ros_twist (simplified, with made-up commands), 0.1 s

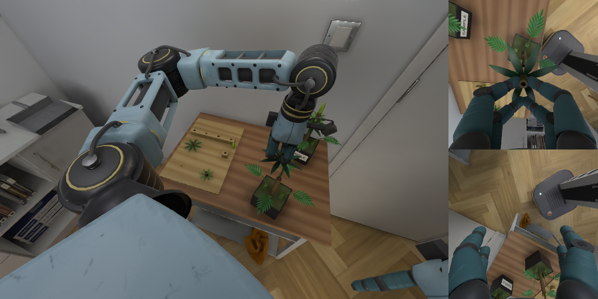R 339 -137 249, 0 0 -100, -87 50 0, 112, tips 19 -66 131, 19 66 131, -19 66 131, -19 -66 131. L 394 184 281, -3 5 -100, -83 -55 -1, 7, tips 19 12 130, 19 -12 131, -19 -4 130, -19 5 130. Base. Head 49 50. Camera 104 59 636, 43 49 -76, 75 -66 0

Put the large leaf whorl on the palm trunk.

right_twist: {linear: {x: 0.000, y: 0.000, z: 0.000}, angular: {x: 0.00, y: 0.00, z: 0.00}}
right_gripper: {position: 0.112}
right_thumb: {thumb_x: 0.000, thumb_y: 0.000, thumb_z: 0.000}
right_index: {index_x: 0.000, index_y: 0.000, index_z: 0.000}
right_middle: {middle_x: 0.000, middle_y: 0.000, middle_z: 0.000}
right_ring: {ring_x: 0.000, ring_y: 0.000, ring_z: 0.000}
left_twist: {linear: {x: 0.019, y: -0.025, z: -0.031}, angular: {x: 0.00, y: 0.00, z: 0.00}}
left_gripper: {position: 0.000}
left_thumb: {thumb_x: 0.000, thumb_y: 0.000, thumb_z: 0.000}
left_index: {index_x: 0.000, index_y: 0.000, index_z: 0.000}
left_middle: {middle_x: 0.000, middle_y: 0.000, middle_z: 0.000}
left_ring: {ring_x: 0.000, ring_y: 0.000, ring_z: 0.000}
cmd_vel: {linear: {x: 0.000, y: 0.000}, angular: {z: 0.00}}
head: {pan: 0.00, tilt: 0.00}
